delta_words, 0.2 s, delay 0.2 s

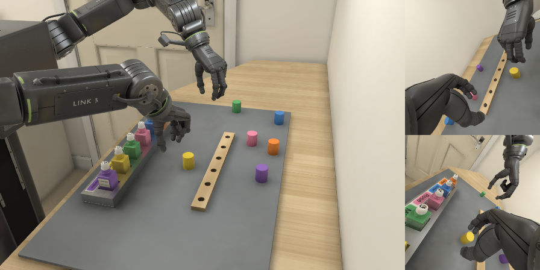R -85 405 664, -1 100 0, 50 1 87, 36, tips 13 15 104, 20 64 106, 5 63 105, -8 34 55, -18 34 49. L 6 356 822, -1 100 0, -69 -1 72, 36, tips 13 -15 104, 20 -64 106, 5 -63 105, -8 -33 55, -18 -33 49. Base. Camera 499, -1 51 86, 100 3 0

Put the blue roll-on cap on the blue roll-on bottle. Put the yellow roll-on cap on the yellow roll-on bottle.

R right 39 down 28 away 22 ccw 4 tipright 1 open 1t500499500i500500500m500500500r500500499l501499502 L right 128 down 42 away 46 ccw 19 open 1t500500500i500499500m500500500r500500500l500500499 B500500500
